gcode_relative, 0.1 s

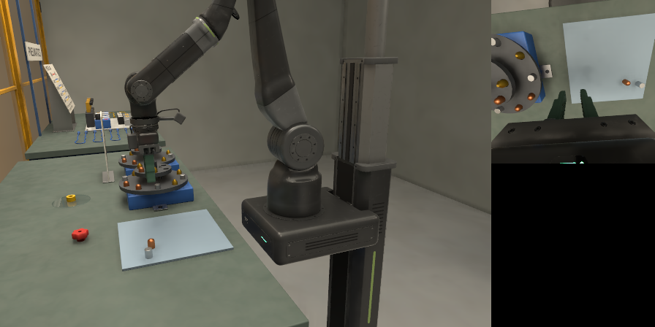R 421 -102 129, -1 -1 -100, 0 100 -1, 26. Base. Camera 503 847 417, -33 -90 -27, -94 34 -2

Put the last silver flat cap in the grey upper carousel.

G91 G1 X4.2 Y22.9 Z-6.7
